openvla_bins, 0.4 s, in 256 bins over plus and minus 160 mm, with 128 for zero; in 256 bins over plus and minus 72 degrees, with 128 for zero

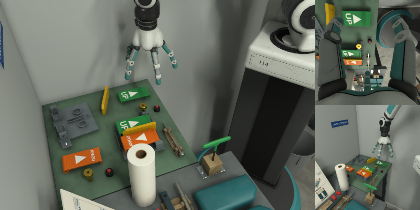R -30 -136 974, 1 73 69, 84 37 -40, 158, tips 0 -90 147, 85 -28 147, 53 73 147, -53 73 147, -85 -28 147. Base. Camera 754, 0 -73 -69

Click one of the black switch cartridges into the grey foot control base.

129 149 148 128 128 128 255 128 128 128 128 128 128 128 128 128 128 128 128 128 128 128 128 128 128
